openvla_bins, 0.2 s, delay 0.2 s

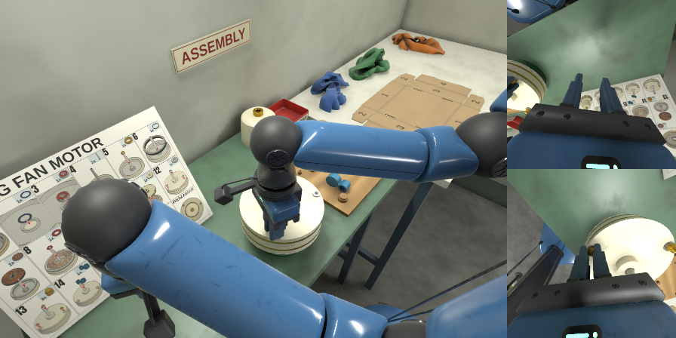R 41 118 581, 4 71 71, -40 -64 66, 12. L -135 180 452, -1 60 80, -96 22 -17, 34. Base. Camera 618, -3 -71 -71

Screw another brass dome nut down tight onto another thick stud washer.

128 128 128 128 128 128 74 128 128 128 128 128 128 92 128 128 128
